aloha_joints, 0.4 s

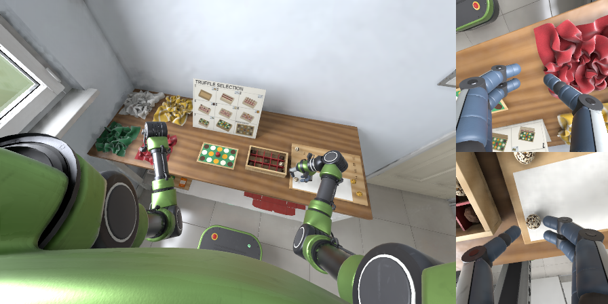R joints 16 8 86 40 -99 85, 506 -269 857, -1 0 -100, -11 -99 0, 31, tips 0 -24 146, 12 23 146, -12 23 147. L joints 26 1 109 -26 -78 -140, 452 450 943, 0 0 -100, 39 92 0, 32, tips 0 25 145, 12 -24 146, -12 -24 147. Torso joints 720. Base. Camera 98 16 1709, 48 11 -87, 23 -97 0
[0.447, 0.017, 1.894, -0.449, -1.370, -2.447, 0.25, 0.000, 0.025, 0.145, 0.012, -0.024, 0.146, -0.012, -0.024, 0.147, 0.275, 0.141, 1.497, 0.694, -1.730, 1.488, 0.24, 0.000, -0.024, 0.146, 0.012, 0.023, 0.146, -0.012, 0.023, 0.147, 0.720, 0.000, 0.000, 0.000]

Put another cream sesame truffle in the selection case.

[0.447, 0.017, 1.894, -0.449, -1.370, -2.447, 0.25, 0.000, 0.025, 0.145, 0.012, -0.023, 0.146, -0.012, -0.024, 0.147, 0.276, 0.144, 1.424, 0.688, -1.676, 1.442, 0.24, 0.000, -0.025, 0.146, 0.012, 0.023, 0.146, -0.012, 0.023, 0.146, 0.720, 0.000, 0.000, 0.000]
